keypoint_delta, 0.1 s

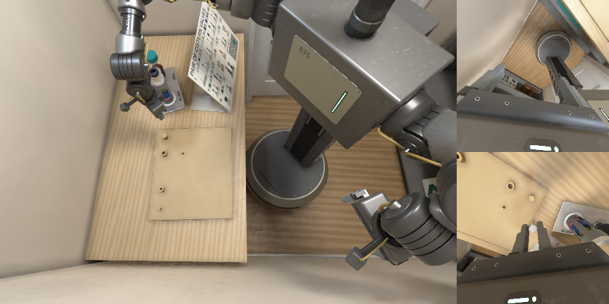R -313 853 458, -1 100 -1, -67 0 74, 18. L 263 574 29, 8 99 7, -42 -3 91, 110. Base. Camera 1045, -5 94 33, 100 5 0

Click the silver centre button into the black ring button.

R492466545495500507507500494 L500500501500500499500500499 B500500500
